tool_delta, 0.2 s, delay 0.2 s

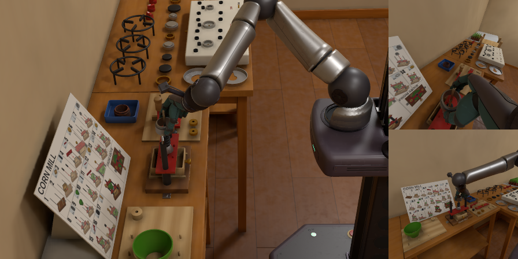R -139 1092 1379, -45 89 -7, -15 0 99, 49, tips 14 14 124, 24 78 125, 6 78 125, -10 43 56, -22 42 51. Base. Camera 1279, -3 63 78, 100 5 0

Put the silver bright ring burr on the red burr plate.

R469500560500500500485t501518497i499491499m500491498r500500500l501499501 B500500500
